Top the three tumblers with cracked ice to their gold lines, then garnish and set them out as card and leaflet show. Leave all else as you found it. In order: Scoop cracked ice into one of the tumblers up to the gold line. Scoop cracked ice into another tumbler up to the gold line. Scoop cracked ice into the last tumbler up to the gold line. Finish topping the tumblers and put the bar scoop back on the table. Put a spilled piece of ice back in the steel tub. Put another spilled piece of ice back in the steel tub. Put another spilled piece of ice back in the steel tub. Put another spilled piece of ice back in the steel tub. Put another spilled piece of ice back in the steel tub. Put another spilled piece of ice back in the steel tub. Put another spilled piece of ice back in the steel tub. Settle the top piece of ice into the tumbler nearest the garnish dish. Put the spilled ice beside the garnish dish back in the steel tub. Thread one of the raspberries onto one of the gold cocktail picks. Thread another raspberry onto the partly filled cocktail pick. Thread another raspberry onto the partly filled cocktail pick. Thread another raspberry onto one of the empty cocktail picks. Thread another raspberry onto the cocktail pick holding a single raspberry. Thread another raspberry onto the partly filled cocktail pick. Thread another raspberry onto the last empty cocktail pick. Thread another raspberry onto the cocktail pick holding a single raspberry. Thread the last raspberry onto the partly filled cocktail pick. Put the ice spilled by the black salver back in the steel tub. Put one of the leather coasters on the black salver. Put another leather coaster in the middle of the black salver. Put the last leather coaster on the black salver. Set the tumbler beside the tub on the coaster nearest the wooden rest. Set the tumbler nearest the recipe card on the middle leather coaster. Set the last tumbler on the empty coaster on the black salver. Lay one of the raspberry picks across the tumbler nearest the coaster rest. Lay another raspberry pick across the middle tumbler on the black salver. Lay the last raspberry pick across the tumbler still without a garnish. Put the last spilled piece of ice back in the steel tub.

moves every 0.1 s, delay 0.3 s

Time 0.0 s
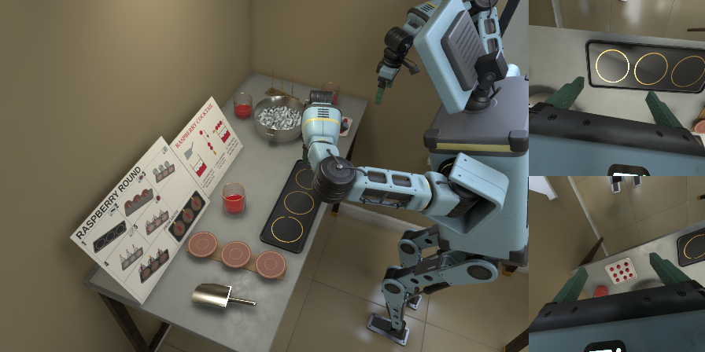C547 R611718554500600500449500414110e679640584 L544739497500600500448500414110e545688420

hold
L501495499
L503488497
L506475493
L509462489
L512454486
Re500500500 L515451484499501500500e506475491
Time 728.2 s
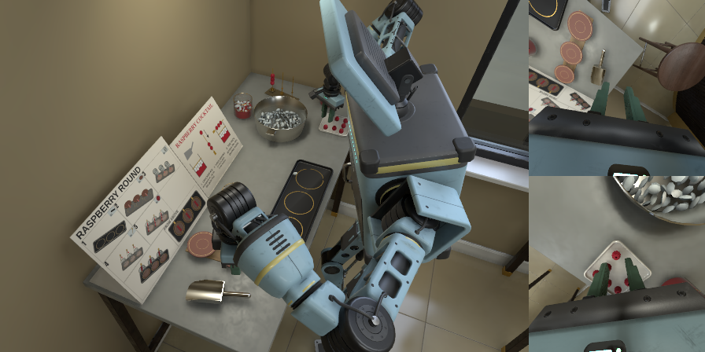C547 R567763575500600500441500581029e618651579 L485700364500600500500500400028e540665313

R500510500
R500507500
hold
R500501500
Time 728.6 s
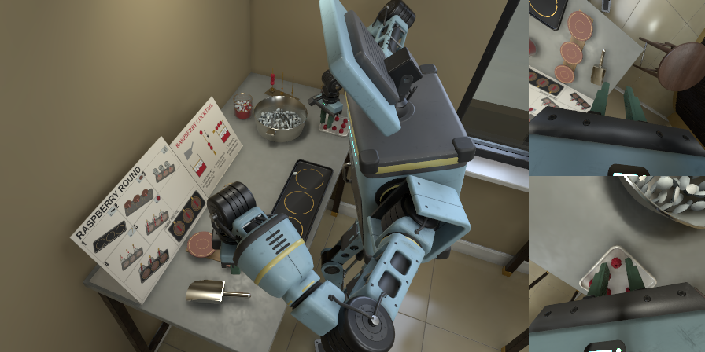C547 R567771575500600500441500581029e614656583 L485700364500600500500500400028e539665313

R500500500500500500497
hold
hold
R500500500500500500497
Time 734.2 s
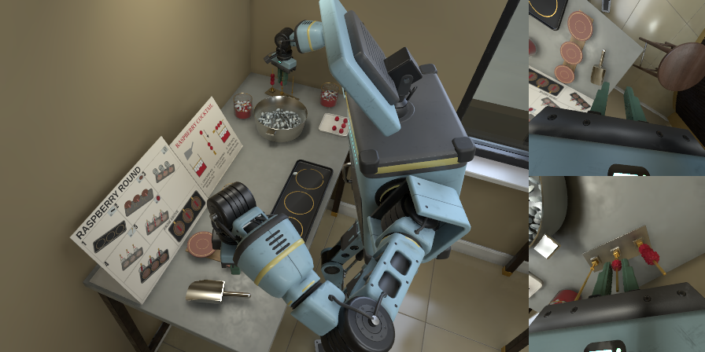C547 R522760633500600500431500573018e582681592 L485700364500600500500500400028e539665313

hold
hold
R500499500500500500511
hold
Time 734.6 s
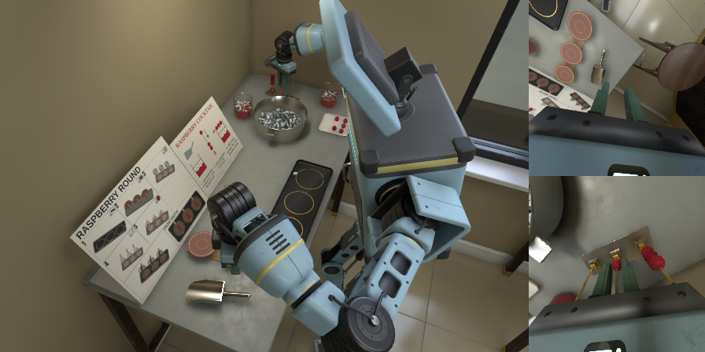C547 R522762633500600500431500573018e582682592 L485700364500600500500500400028e539665313

hold
hold
hold
hold
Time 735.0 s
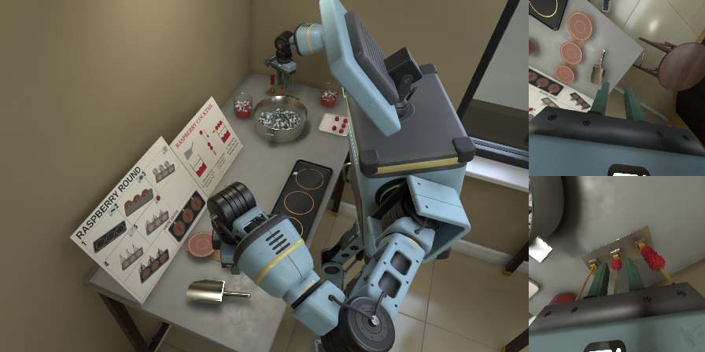C547 R522762633500600500431500573029e582682592 L485700364500600500500500400028e539665313

R500492500
R500482500
R501468500
R502458497
R509456492500501500500e519482499
R517461485499503499500e526476496
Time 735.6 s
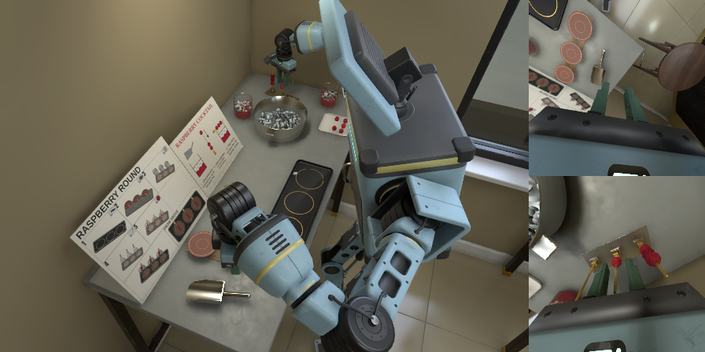C547 R522758633500600500431500573029e583680592 L485700364500600500500500400028e539665313

R528471477499505499500e533468493
R536482469499506499500e540465488
R541494467499507499500
R542505468498508499500
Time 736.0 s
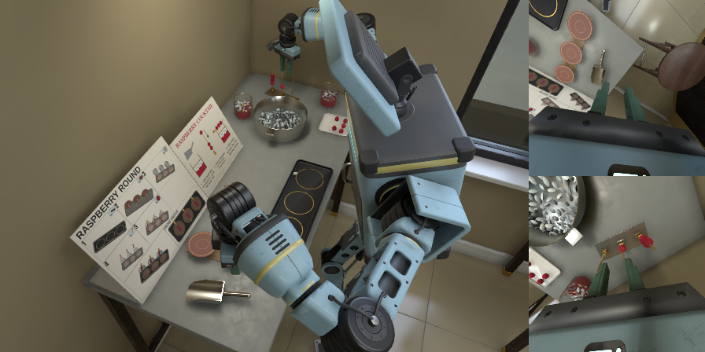C547 R526740630500600500433500574029e591671591 L485700364500600500500500400028e539665313

R541516471498508499500
R540525473499508499500
R539531475500508499500
R537533476500507500500e518493489
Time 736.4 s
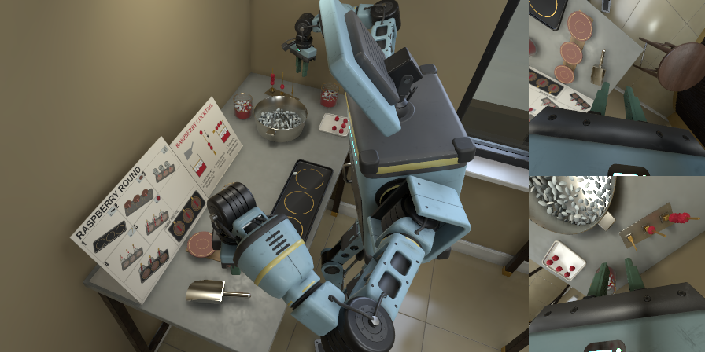C547 R543736616501600499441501581029e608657585 L485700364500600500500500400028e539665313

R537531475500507500500e517495490
R537528473500508500500
R536523471501508501500
R534518471501507501500
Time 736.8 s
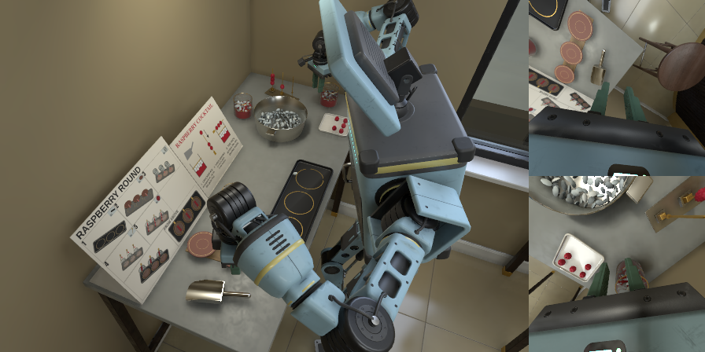C547 R560749605501600499450502587029e617651579 L485700364500600500500500400028e539665313

R525511477501505500500
R516505485500503500500e507496494
R508502493500502500500e506499496
hold
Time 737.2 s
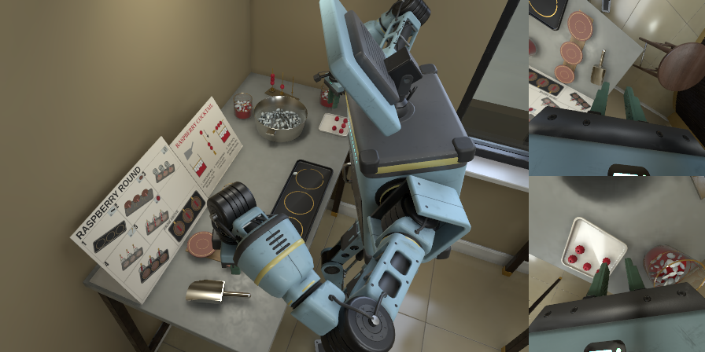C547 R576759592500600500461500592029e623647574 L485700364500600500500500400028e539665313

hold
R499500500
R500501500
R500505500
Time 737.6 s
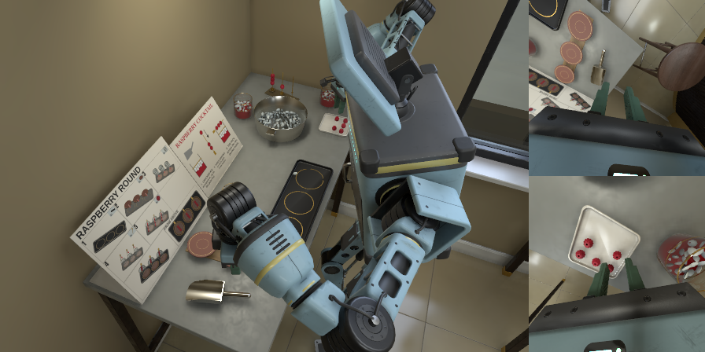C547 R581761588500600500464500593029e625645572 L485700364500600500500500400028e539665313

R500510500
R500516500
R500520501
R500519501
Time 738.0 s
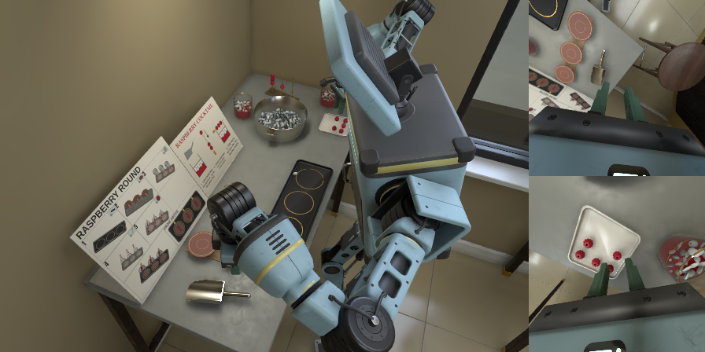C547 R580762588500600500464500593029e625646573 L485700364500600500500500400028e539665313

R500515500
R500510500
R500506500
R500503500
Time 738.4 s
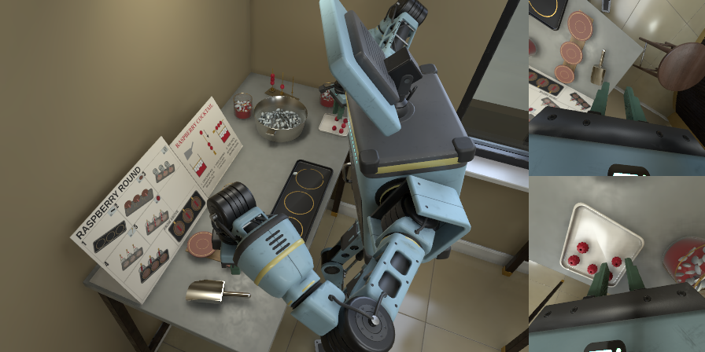C547 R580769589500600500464500593029e621650577 L485700364500600500500500400028e540665313

hold
hold
R500500500500500500497
hold
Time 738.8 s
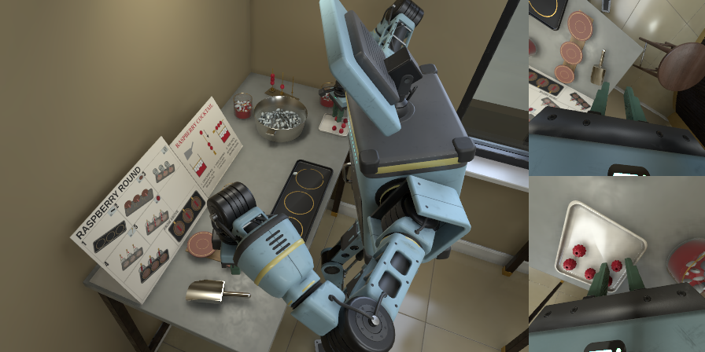C547 R580773588500600500464500593029e619652579 L485700364500600500500500400028e540665313

R500500500500500500497
hold
R500500500500500500497
hold
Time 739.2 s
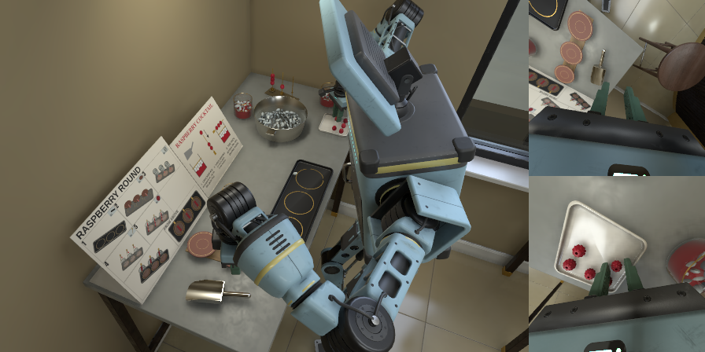C547 R580773589500600500464500593023e619652579 L485700364500600500500500400028e540665313

R500500500500500500497
hold
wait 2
R500495500
R499490501
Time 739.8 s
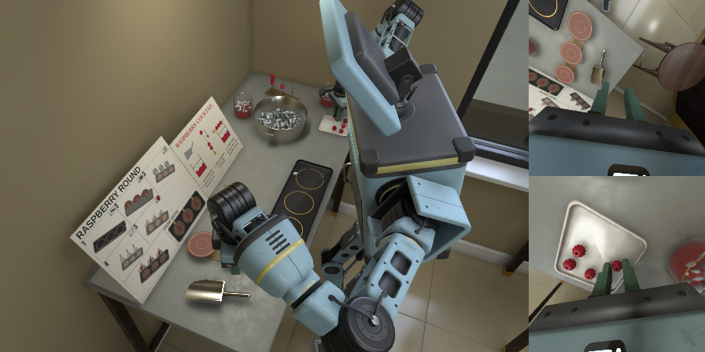C547 R580773589500600500464500593019e619652579 L485700364500600500500500400028e540665313

R496482504500499500500e508493493
R490476509500497500500e508492492
R482472517500496500500e504494495
R475472523500495500500
R471471525500494500500
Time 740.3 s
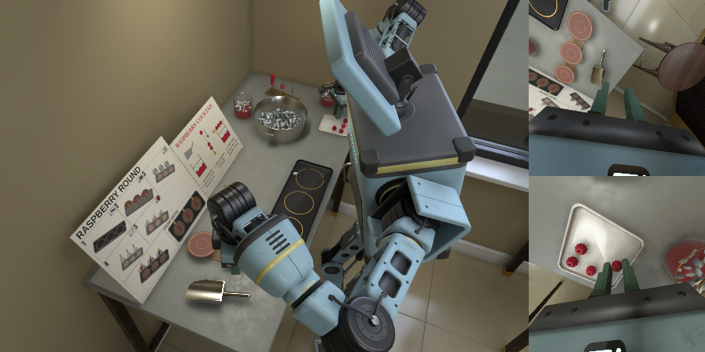C547 R579768589500600500463500593019e621650577 L485700364500600500500500400028e540665313

R469472525499493500500
R468472525500493500500
R467473525500493500500
R467475525500493500500
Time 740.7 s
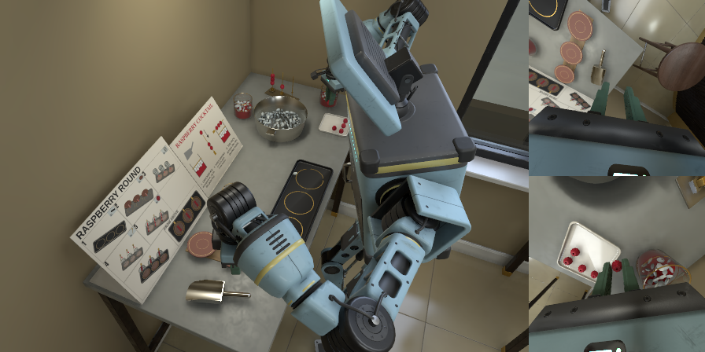C547 R569755598500600501456500590019e621648576 L485700364500600500500500400028e540665313

R466477526500493501500
R464479526500493501500
R463481526500494500500
R462485527500494500500
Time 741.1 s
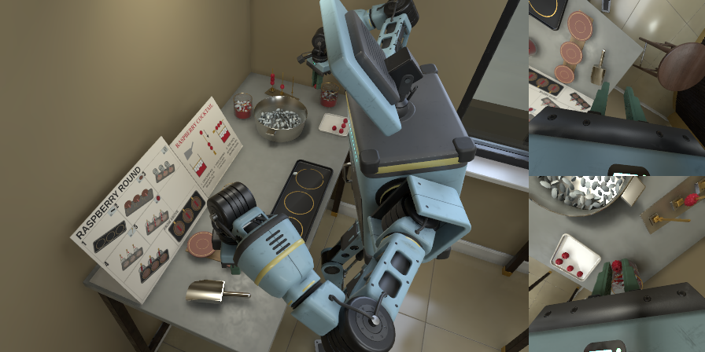C547 R555743610500600500447500585019e616651580 L485700364500600500500500400028e540665313

R461490528501493500500
R462496527501493500500
R465501525501494500500
R474504519500495500500
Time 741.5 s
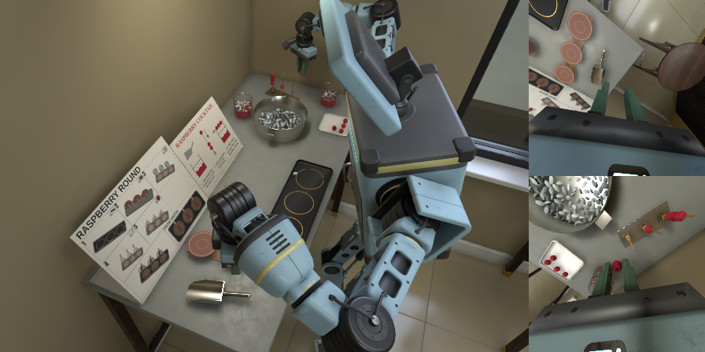C547 R539735621500600499439500579019e604659587 L485700364500600500500500400028e540665313

R484504512
R493502506501499501500
R498501502
hold
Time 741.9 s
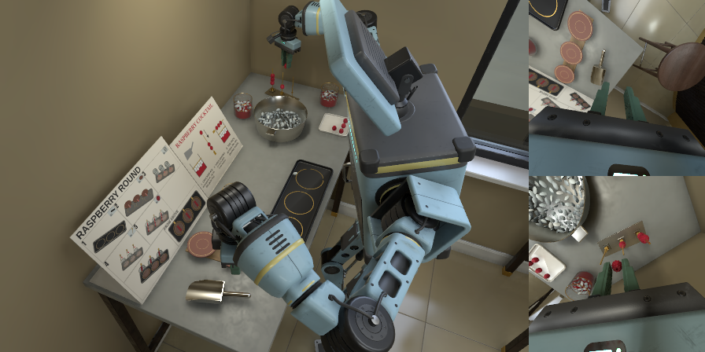C547 R524735632500600499432501573019e589672591 L485700364500600500500500400028e540665313

hold
R500503500
R499506500
R499510500
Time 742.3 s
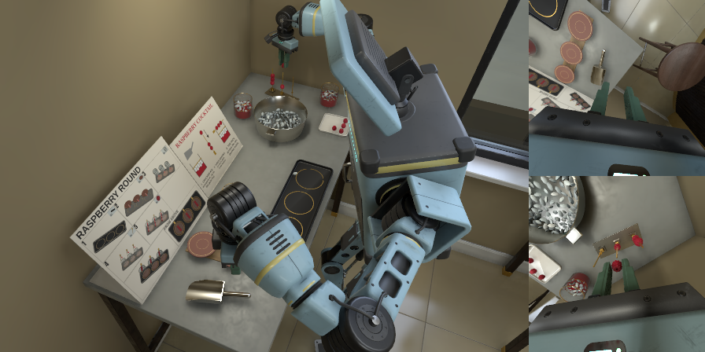C547 R522735633500600500431500572019e587674592 L485700364500600500500500400028e540665313

R499512499
R500511499
R500509500
R500510500
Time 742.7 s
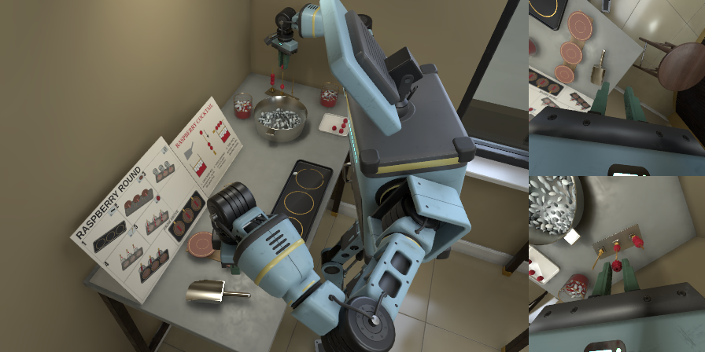C547 R522738633500600500431500572019e586674592 L485700364500600500500500400028e540665313

R499513500
R499519500
R500524500
R500525500
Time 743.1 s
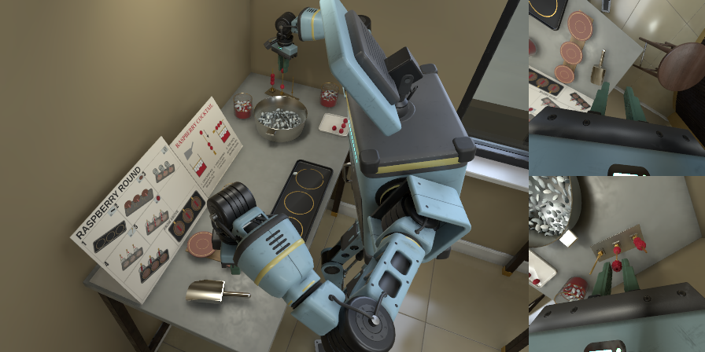C547 R522743633500600500431500572019e586675592 L485700364500600500500500400028e540665313

R500523500
R500517500
R500510500
hold
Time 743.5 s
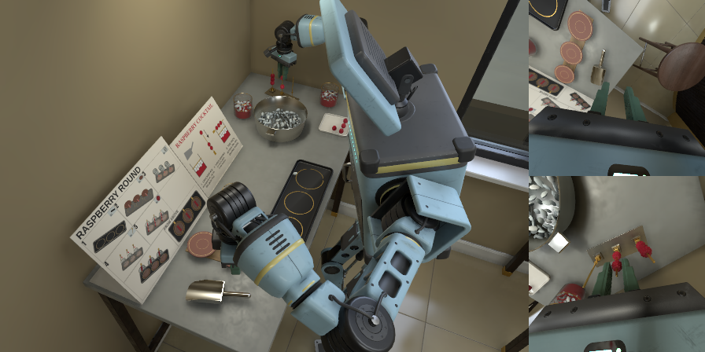C547 R522751633500600500431500572019e584678592 L485700364500600500500500400028e540665313

hold
R500500500
hold
R500500500500500500510
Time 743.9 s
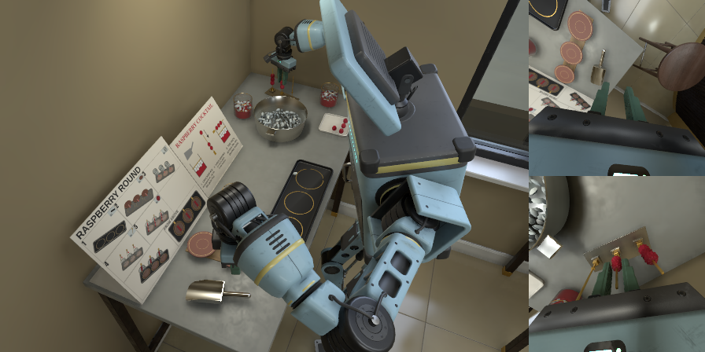C547 R522757633500600500431500572019e583680592 L485700364500600500500500400028e540665313

hold
hold
hold
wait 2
R500493500
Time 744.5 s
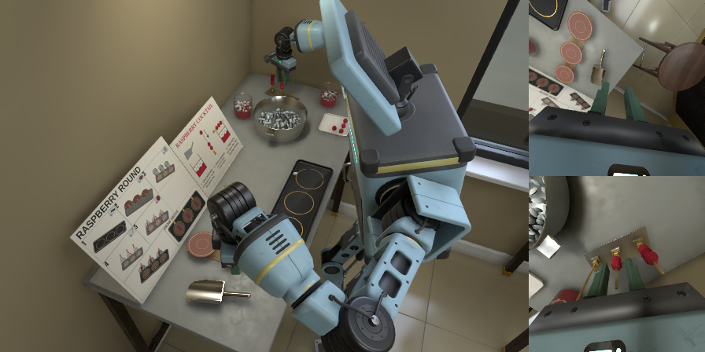C547 R522757633500600500431500572029e583680592 L485700364500600500500500400028e540665313

R500484500
R502471499
R505462497500501499500
R511462490500504499500e518480498
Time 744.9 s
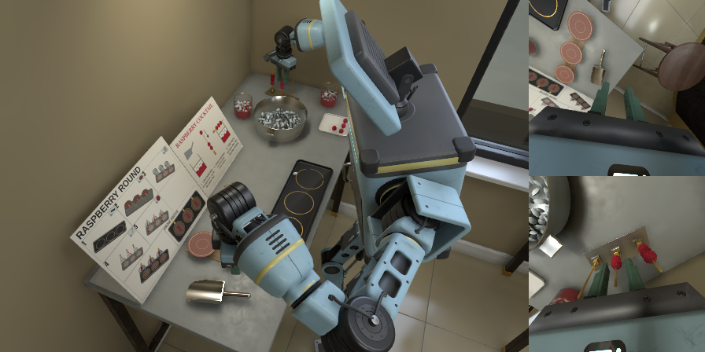C547 R522755633500600500431500572029e583679592 L485700364500600500500500400028e540665313

R519468483499506500500e526475496
R528478476499508500500e533469492
R534489470499510499500e536467488
R535501466499510499500e533471487
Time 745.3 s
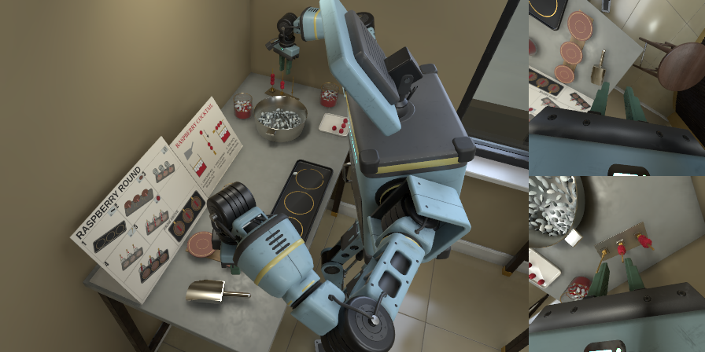C547 R524742631500600500433500574029e588672591 L485700364500600500500500400028e540665313

R533510466499510499500e530476486
R531519467499511499500
R529524467499511499500
R528525467500511500500
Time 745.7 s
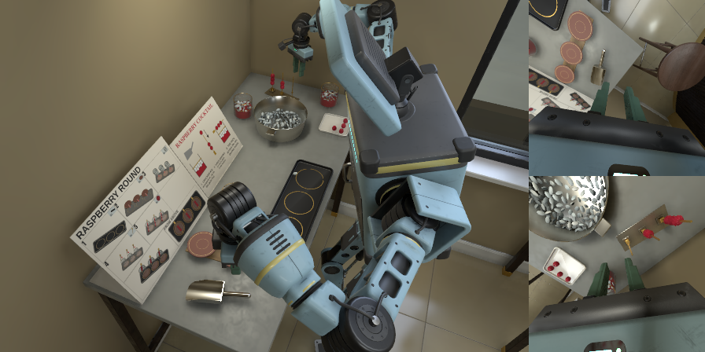C547 R539737617500600500445501584029e603659587 L485700364500600500500500400028e540665313

R528525467500511500500
R528525467500510500500
R527524467500510500500e509492493
R528521466500511500500e508493493
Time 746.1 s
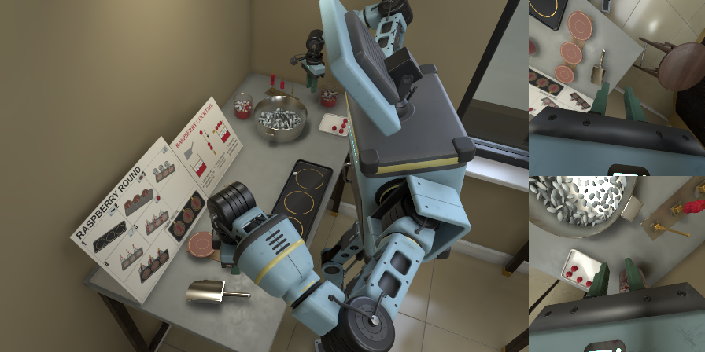C547 R552747602501600499460501592029e612651582 L485700364500600500500500400028e540665313

R528517465500511500500e506491492
R528513465500510499500e505490492
R527510467501510500500e507492492
R521506475501508500500e508495493
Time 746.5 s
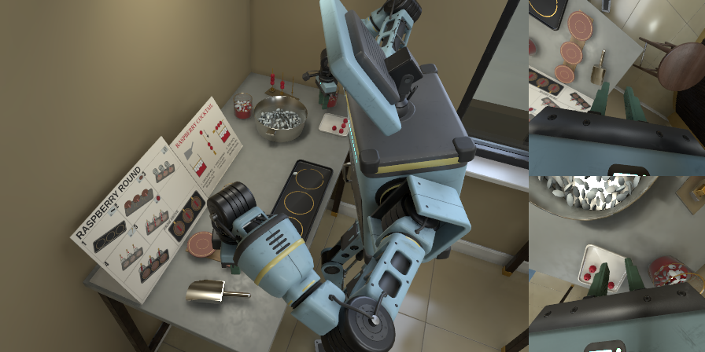C547 R565757587500600499475501597029e616647578 L485700364500600500500500400028e540665313

R513503484500505500500
R506501493
R501500498
hold
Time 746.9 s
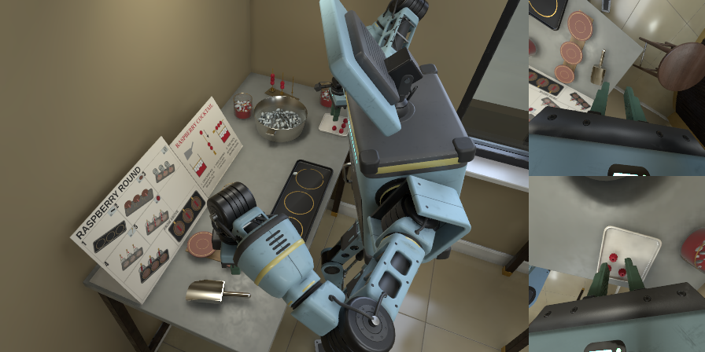C547 R574760575500600500487500599029e619643575 L485700364500600500500500400028e540665313

hold
R500505500
R500511500
R500517500
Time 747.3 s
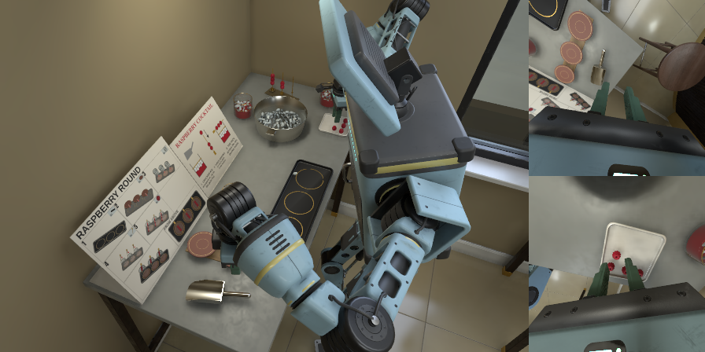C547 R576761573500600500489500599029e620643574 L485700364500600500500500400028e539665313

R500520500
R500518500
R500514499
R500510499
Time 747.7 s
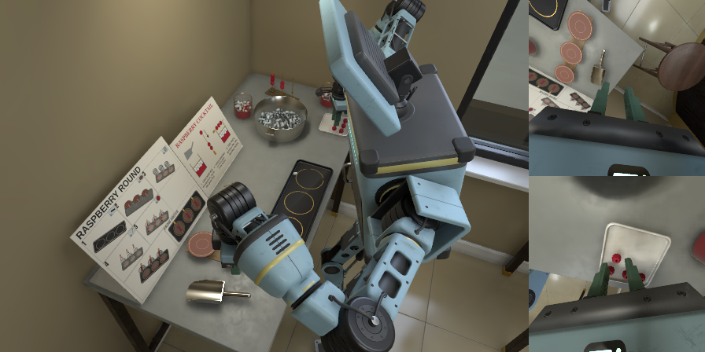C547 R576766573500600500489500599029e618646577 L485700364500600500500500400028e539665313

R500507500
hold
hold
R500500500500500500497
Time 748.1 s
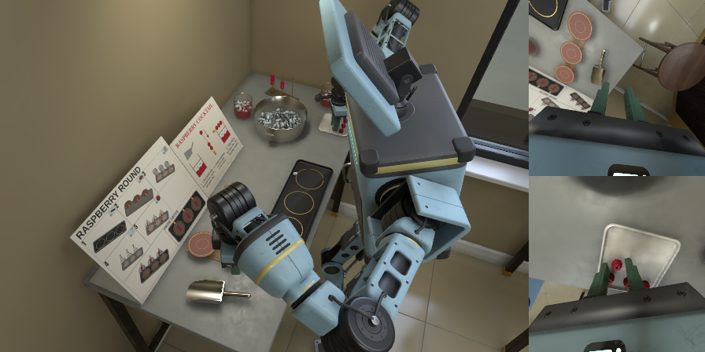C547 R576772573500600500489500599029e616652580 L485700364500600500500500400028e539665313

hold
R500500500500500500497
hold
R500500500500500500497
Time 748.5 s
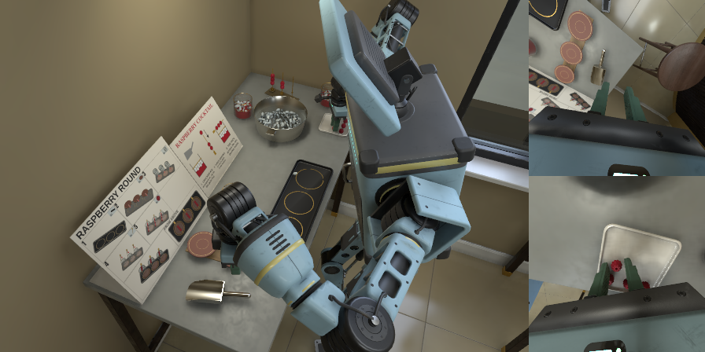C547 R576773573500600500489500599026e616653581 L485700364500600500500500400028e539665313

hold
R500500500500500500497
hold
R500500500500500500497
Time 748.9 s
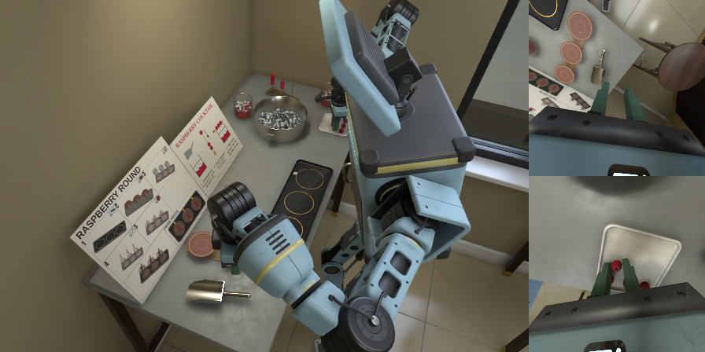C547 R576773573500600500489500599021e616653581 L485700364500600500500500400028e539665313

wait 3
R500495500
R499489501
R495482507500498500500
R489477514501496500500
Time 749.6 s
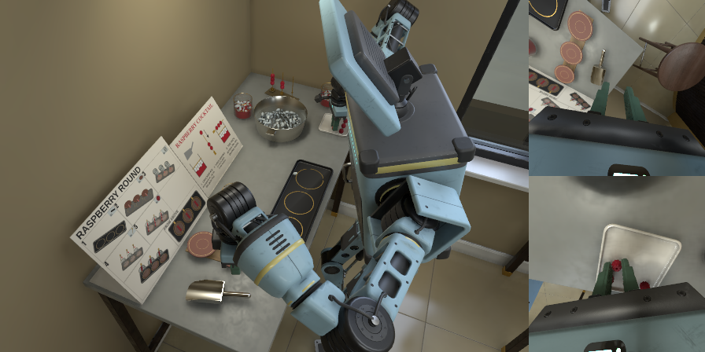C547 R576772573500600500489500599018e616653581 L485700364500600500500500400028e539665313

R481475524501493499500e498487495
R475475531500491499500e497494498
R472474534500490500500
R471474534501489500500
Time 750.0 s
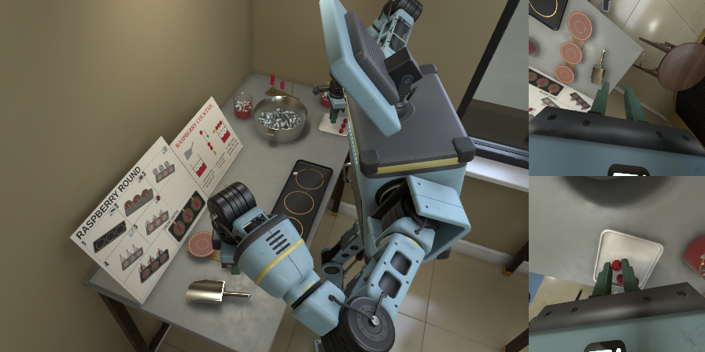C547 R573765576500600501486499599018e616647578 L485700364500600500500500400028e539665313

R470473534501489500500
R470473534500489500500
R470474534500488500500
R469475534500488500500
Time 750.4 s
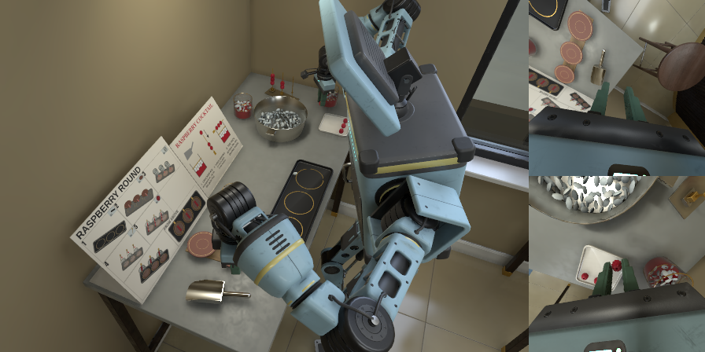C547 R560752592501600502469498595018e615645578 L485700364500600500500500400028e539665313

R468477534500489500500
R467480535500489500500
R466484536500489501500
R466488537500489501500
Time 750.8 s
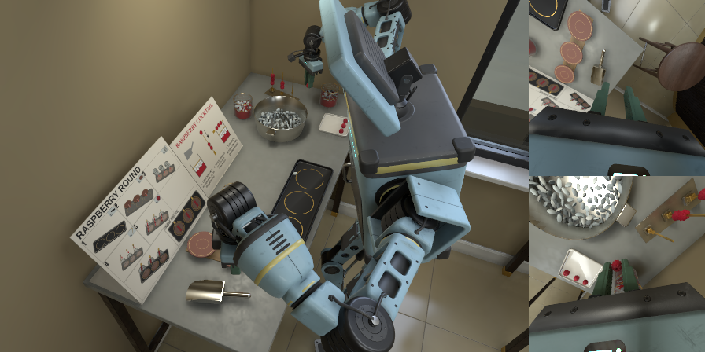C547 R546740607501600502453499588018e610649581 L485700364500600500500500400028e539665313

R467495536500489500500
R469500533499489500500
R476504525499492501500
R485504516500495501500
